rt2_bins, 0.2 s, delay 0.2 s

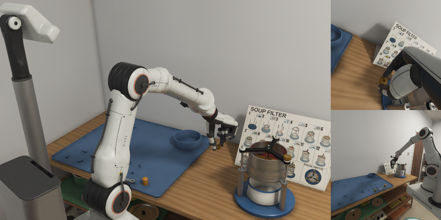R 689 57 202, -1 0 -100, 100 -8 -1, 10, tips 22 44 176, 22 87 178, 10 63 90, -15 60 80, -31 60 72. Base. Camera -442 -795 1036, 63 65 -42, 71 -71 -4

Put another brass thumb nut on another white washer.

0 151 95 149 128 128 131 255 128 128 128 128 128 128 128 128 128 128 128 128 128 128 128 128 128 128
